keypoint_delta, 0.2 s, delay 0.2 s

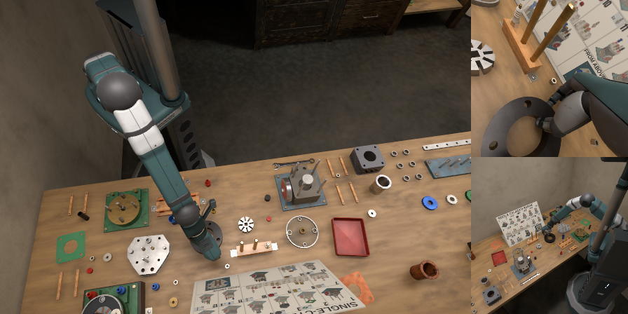R -92 993 204, -10 98 16, 54 19 -82, 10, tips 16 29 124, 16 65 125, 6 43 69. Base. Camera 1014, -1 87 49, 100 1 0

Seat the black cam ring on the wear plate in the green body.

R500488500506502492495498508t504540480i506463481m500500496 B500500500
